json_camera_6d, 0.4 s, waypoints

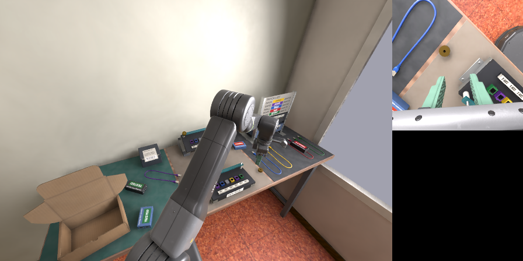R 335 158 853, 0 82 57, -34 53 -78, 41. Base. Camera 731, 0 -82 -57
{"arm": {"position": [0.335, 0.158, 0.853], "rotation": [0.942, 0.194, -0.274, -0.335, 0.534, -0.776], "gripper": 0.041}, "base": [0.000, 0.000, 0.000]}

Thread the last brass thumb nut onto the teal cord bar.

{"arm": {"position": [0.370, 0.188, 0.885], "rotation": [0.994, 0.064, -0.089, -0.110, 0.571, -0.814], "gripper": 0.044}, "base": [0.000, 0.000, 0.000]}
